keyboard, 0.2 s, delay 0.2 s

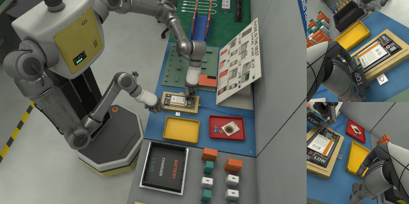R -52 985 629, 10 99 -4, 91 -11 -40, 9, tips 17 33 122, 18 69 123, 7 47 80, -11 43 71. L 133 1005 760, 0 100 3, 20 -3 98, 26, tips 15 -22 122, 17 -79 124, 7 -48 68, -11 -47 60. Base. Camera 1860, -5 82 57, 100 6 0

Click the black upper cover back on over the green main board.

L> a2 f9 s20 x15
